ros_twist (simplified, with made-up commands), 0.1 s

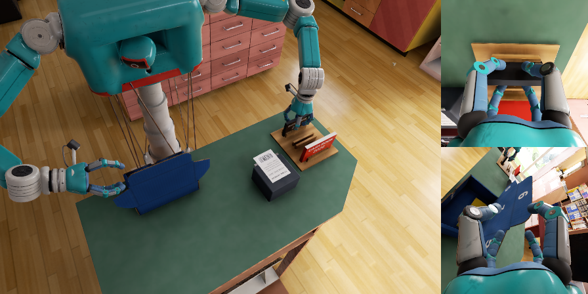R 481 -203 233, 13 94 -33, 99 -10 9, 60, tips 0 -37 123, 36 0 123, 0 37 123, -36 0 123. L 417 458 68, 1 0 -100, -77 64 0, 39, tips 0 25 124, 28 0 123, 0 -28 123, -26 0 124. Base. Camera 955 -132 918, -53 26 -81, 43 90 1

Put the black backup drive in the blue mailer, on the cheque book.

right_twist: {linear: {x: 0.000, y: 0.000, z: 0.000}, angular: {x: 0.00, y: 0.00, z: 0.00}}
right_gripper: {position: 0.061}
right_thumb: {thumb_x: 0.000, thumb_y: 0.000, thumb_z: 0.000}
right_index: {index_x: 0.000, index_y: 0.000, index_z: 0.000}
right_middle: {middle_x: 0.000, middle_y: 0.000, middle_z: 0.000}
right_ring: {ring_x: 0.000, ring_y: 0.000, ring_z: 0.000}
left_twist: {linear: {x: 0.000, y: 0.000, z: 0.000}, angular: {x: 0.00, y: 0.00, z: 0.00}}
left_gripper: {position: 0.029}
left_thumb: {thumb_x: 0.000, thumb_y: -0.018, thumb_z: 0.000}
left_index: {index_x: -0.014, index_y: 0.000, index_z: 0.000}
left_middle: {middle_x: 0.000, middle_y: 0.014, middle_z: 0.000}
left_ring: {ring_x: 0.017, ring_y: 0.000, ring_z: 0.000}
cmd_vel: {linear: {x: 0.000, y: 0.000}, angular: {z: 0.00}}
